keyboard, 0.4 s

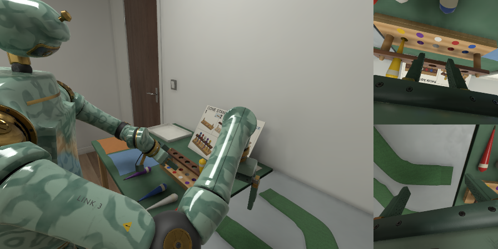R 124 348 417, -2 100 0, -84 -2 55, 110. L -57 410 673, 54 75 39, -59 -1 81, 43. Base. Camera 520, 1 32 95, 100 -2 0

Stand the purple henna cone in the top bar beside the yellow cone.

L> a45 f15 w31 k10 e1 j13 z3
